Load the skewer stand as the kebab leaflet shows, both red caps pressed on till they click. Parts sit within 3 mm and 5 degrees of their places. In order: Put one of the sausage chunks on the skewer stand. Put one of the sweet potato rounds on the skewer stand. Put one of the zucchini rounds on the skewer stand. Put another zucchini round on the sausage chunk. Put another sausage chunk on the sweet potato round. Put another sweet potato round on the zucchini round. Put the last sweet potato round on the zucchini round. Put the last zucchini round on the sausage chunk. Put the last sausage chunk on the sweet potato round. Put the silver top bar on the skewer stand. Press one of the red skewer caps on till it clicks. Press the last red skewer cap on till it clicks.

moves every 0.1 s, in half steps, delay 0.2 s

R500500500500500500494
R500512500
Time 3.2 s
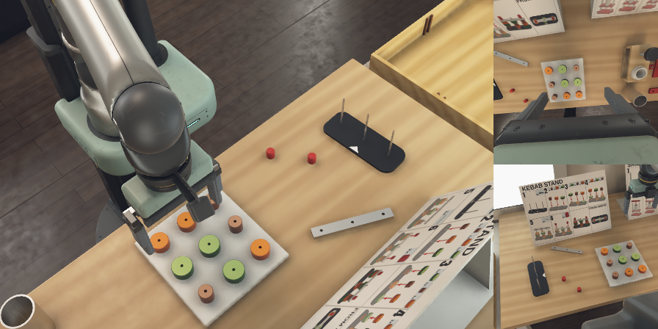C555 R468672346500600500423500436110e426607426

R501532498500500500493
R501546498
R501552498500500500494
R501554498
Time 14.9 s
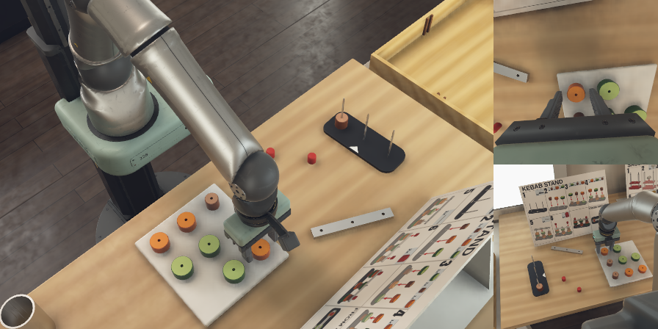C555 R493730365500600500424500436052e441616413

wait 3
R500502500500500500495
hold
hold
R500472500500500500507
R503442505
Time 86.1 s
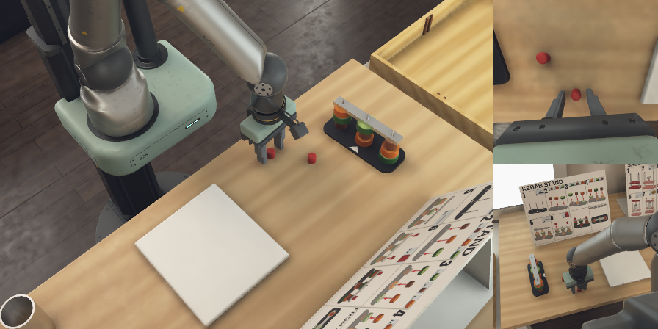C555 R499735422500600500429500430016e441608433

hold
hold
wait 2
R500472500
R504444501
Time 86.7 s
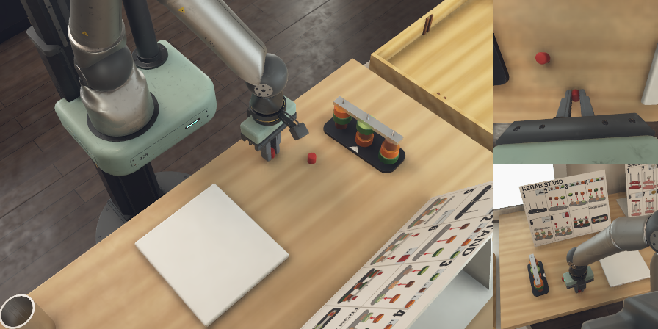C555 R499735422500600500429500430015e441608433

R518426509
R537422514
R555428523
R570442530
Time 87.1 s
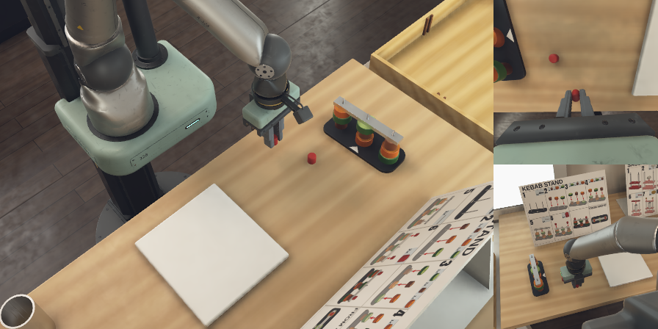C555 R503720424500600500429500430015e435605441

R579454535
R584460536
R588470537
R588480537
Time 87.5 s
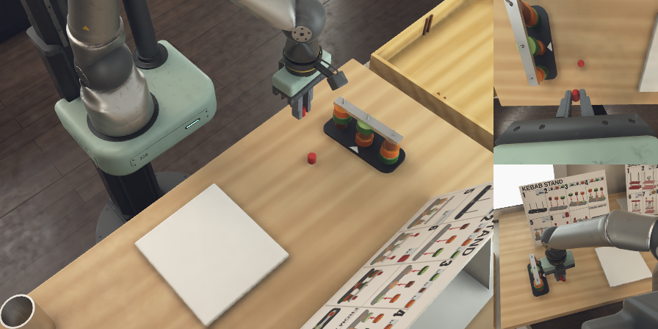C555 R520709431500600500429500430015e441607439

R574490533
R557496525
R531500512
hold
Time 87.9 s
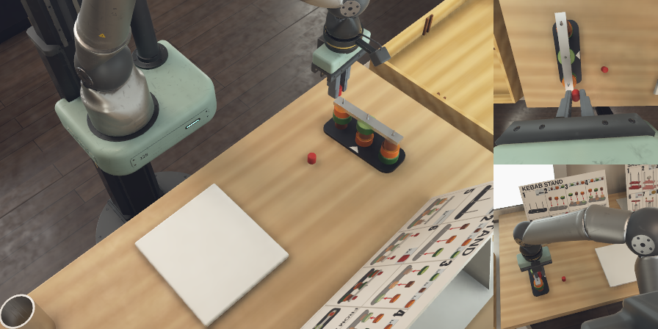C555 R536706438500600500429500429015e453612435

R500500500
hold
R500504500
R497518500
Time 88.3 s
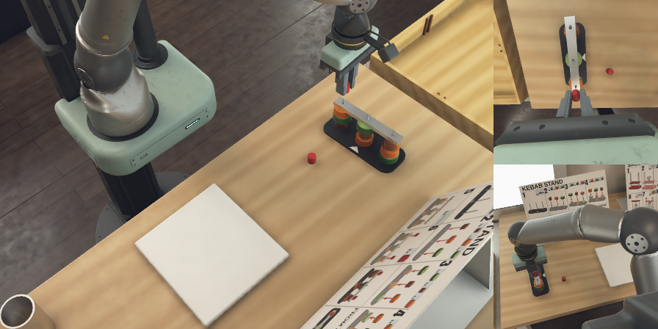C555 R537706439500600500429500429015e454612435

R500532500
R500532500
R500524500
R500518500
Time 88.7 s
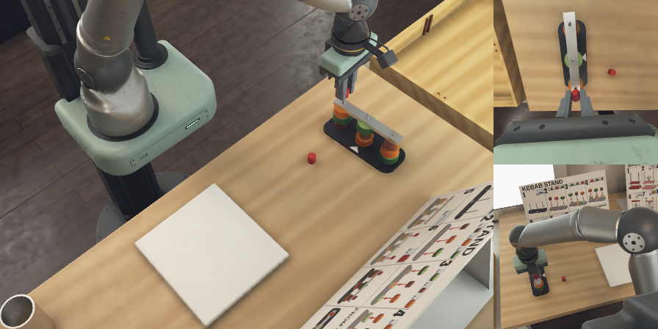C555 R537712439500600500429500429015e456613434

R500516500
R500516500
R500518500
hold
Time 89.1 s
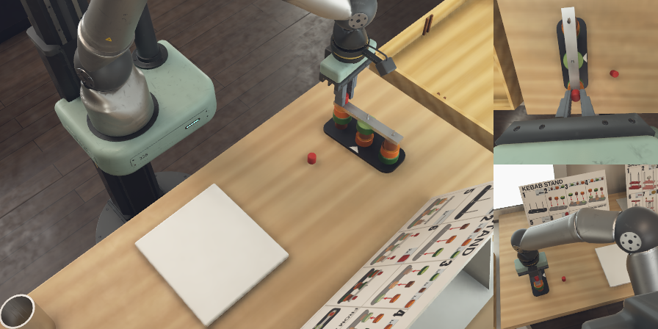C555 R537714439501600500429500430016e457614434

hold
R500506500
R500498500
R500496500
hold
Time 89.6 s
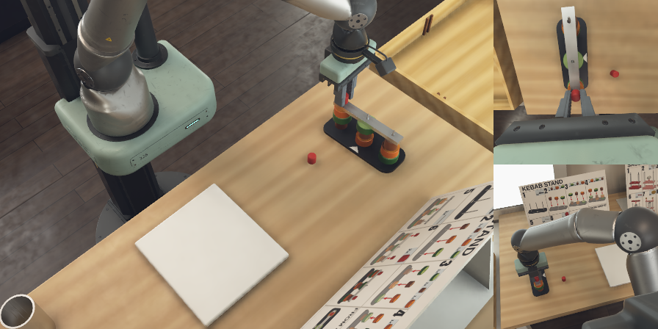C555 R537714439500600500429500429017e457614434

hold
R500496500500500500514
hold
hold
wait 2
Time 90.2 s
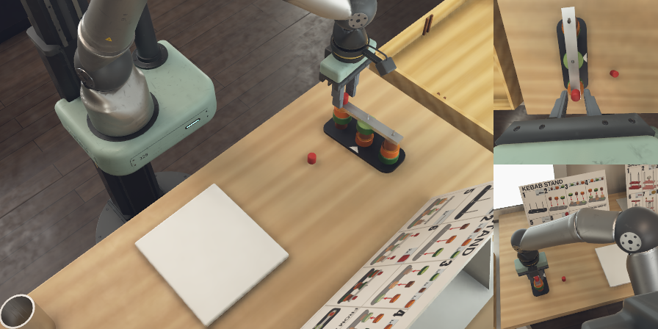C555 R537714439500600500429500429031e457614434

hold
R498470499
R493444492500500500503e475488503
R472452468
R452480439500500500507
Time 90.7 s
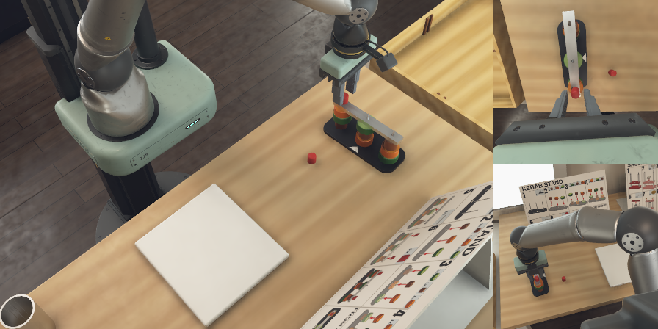C555 R537708438500600500429500429031e454612435

R443516430
R445550434500500500505
R455576444
R464586456
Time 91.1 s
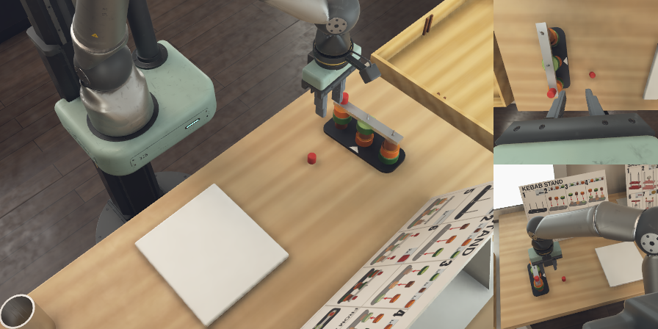C555 R526710424501600500429500429043e446609433

R478580473
R489566488
R495538496
hold
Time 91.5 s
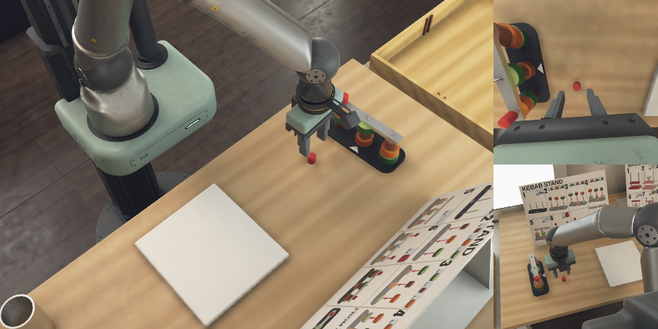C555 R520727418500600500429500429043e450613427

hold
hold
R500518500
R502536501
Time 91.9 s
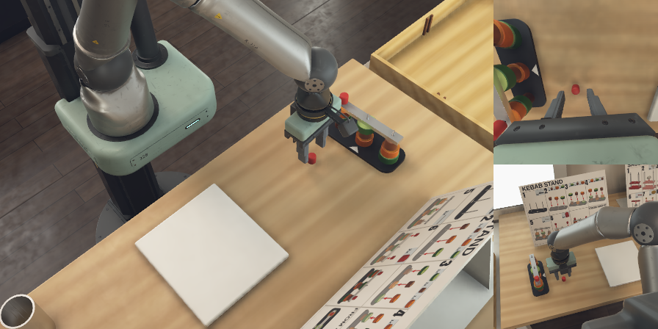C555 R520729418501600500429500429043e450613427

R502532501
R500516500500500500460
R500508500500500500460
R501504498500500500472
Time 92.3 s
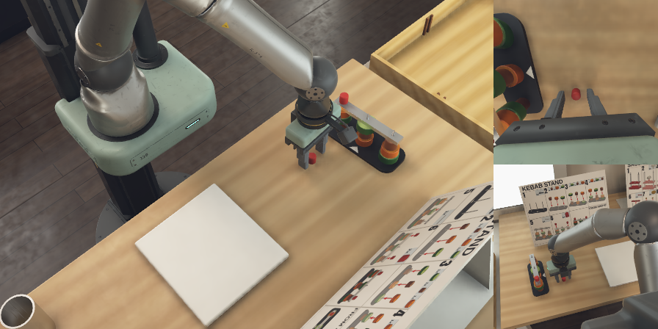C555 R520735418500600500429500429028e453615425

hold
hold
R503478500
R506448499
R516424500
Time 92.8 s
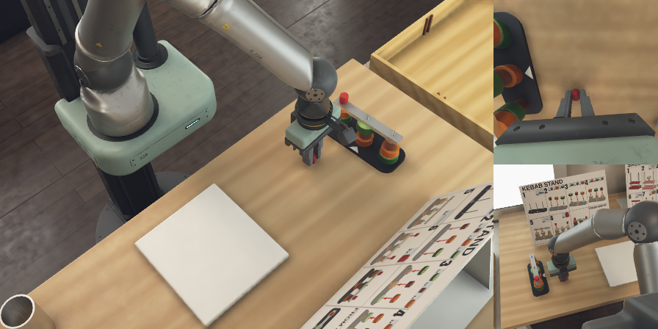C555 R520734418500600500429500429015e453615425

R530414501
R548418497e499498502
R562426498
R577442497
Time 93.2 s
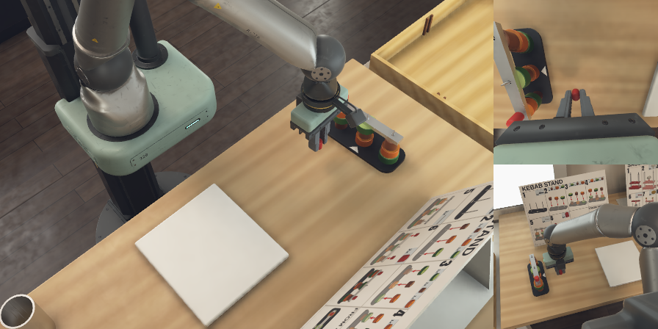C555 R525717418501600500429500429015e449612429

R585454499
R595474496
R595490496
R582502496
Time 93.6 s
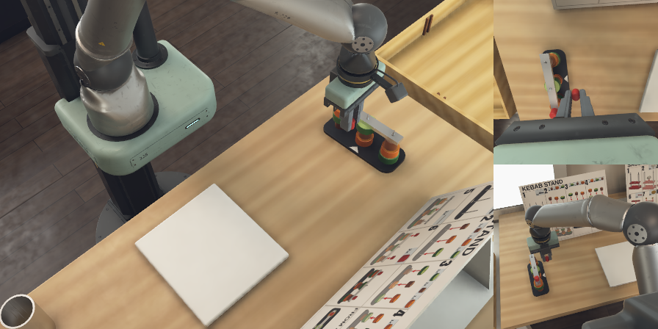C555 R542705417500600500429500429015e460618425

R562506498
R533504500
R510502500
hold
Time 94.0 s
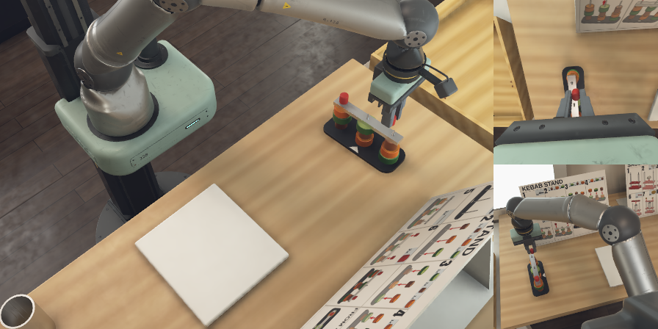C555 R559705417500600500429500429015e471626424

hold
R500518500
R500534500
R501534498
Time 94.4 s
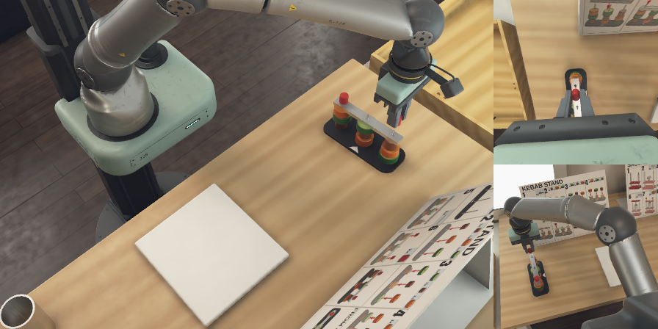C555 R559706417500600500429500429015e471627424

R500524500
R500520500
R500518500
R500516500
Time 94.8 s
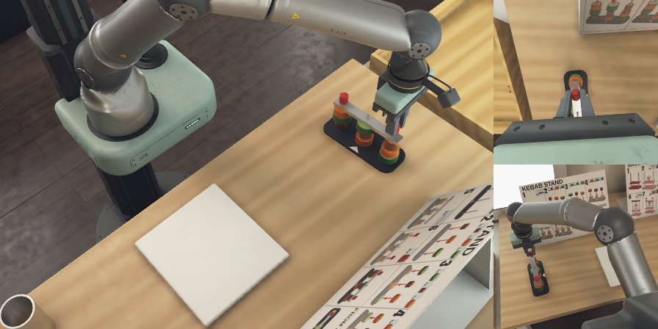C555 R559712417500600500429500429016e473628423

R500518500
R500518500
hold
hold
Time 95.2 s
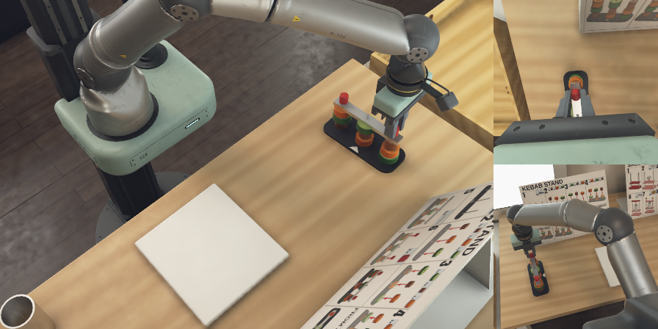C555 R559714417501600500429500429017e473628423

R501506498
R501498498
R501496498
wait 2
R500496500500500500513
hold
